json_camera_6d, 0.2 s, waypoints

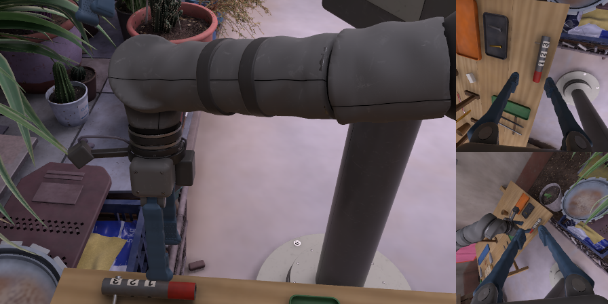R -188 -202 657, -9 99 -13, -68 4 73, 30. L -88 137 640, 0 89 45, 5 -45 89, 60. Camera 637, 0 -74 -67
{"right": {"position": [-0.188, -0.202, 0.657], "rotation": [-0.726, -0.150, -0.671, -0.682, 0.037, 0.730], "gripper": 0.030}, "left": {"position": [-0.088, 0.137, 0.640], "rotation": [-0.999, -0.028, 0.044, 0.052, -0.453, 0.890], "gripper": 0.060}}

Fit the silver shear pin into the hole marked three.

{"done": true}
